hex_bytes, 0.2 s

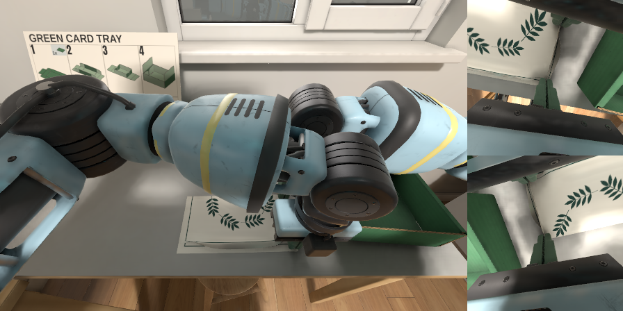R 116 354 223, 0 100 -1, -100 0 0, 2. L 117 357 117, 0 100 1, 100 0 0, 2. Base. Head 0 46. Camera 1153, 0 72 70, 100 0 0

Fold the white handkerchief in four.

800800800800800800FFF8008017EA800800800BFB800800800800800
